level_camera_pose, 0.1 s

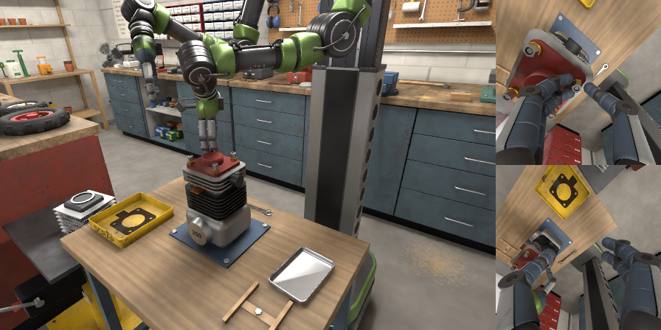R -282 165 833, 0 100 0, -28 0 96, 70, tips 0 -45 145, 12 43 147, -12 43 146. L -110 295 735, 0 100 -1, 8 1 100, 14, tips 0 17 145, 12 -17 147, -12 -12 146. Base. Camera 549, -2 44 90, 100 4 0
R430541458500600500472500596070t500500500i500500500m500500500 L472574434500600499508501600014t500500500i500500500m500500500 B500500500

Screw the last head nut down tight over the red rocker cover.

L472574434500600500449500586021t500502500i500498500m500491500
